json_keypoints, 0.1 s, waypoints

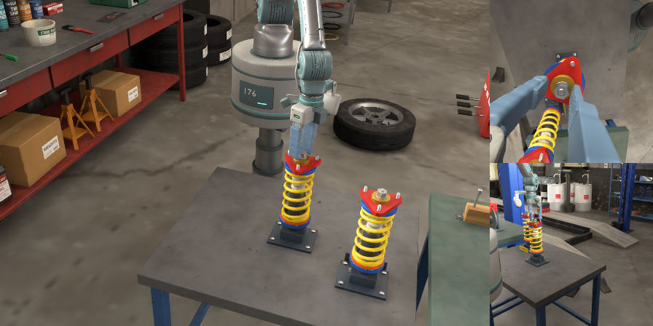R 536 352 317, -1 0 -100, -97 24 0, 40. Base. Camera 1631 729 972, -76 -39 -53, -48 88 3
{"arm": {"points": [536.5, 352.2, 437.1, 564.9, 344.7, 317.0, 506.8, 359.0, 317.3]}, "base": [0.0, 0.0, 0.000]}

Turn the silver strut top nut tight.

{"arm": {"points": [538.9, 337.4, 436.9, 562.9, 354.2, 316.7, 514.3, 319.3, 317.0]}, "base": [-0.7, -0.3, 0.001]}
